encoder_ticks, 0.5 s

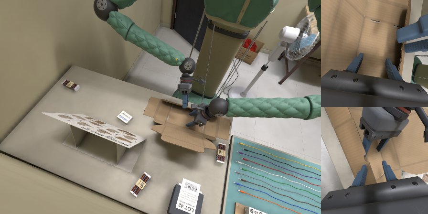R joints 59 41 -108 123 1 -61 13, 569 -23 869, 61 33 -71, 75 2 66, 44. L joints 50 41 -87 108 60 -49 -15, 611 32 818, 7 -47 -88, -99 -15 0, 63. Torso joints 866. Base. Camera 1101 49 1641, -50 -20 -84, -45 89 5
2715,2510,819,3453,2057,1352,2199,44,2612,2518,1056,3275,2731,1485,1879,63,866,0,0,2048

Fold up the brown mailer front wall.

2765,2497,805,3468,2214,1327,2158,44,2609,2513,1053,3267,2727,1488,1877,64,864,0,0,2048
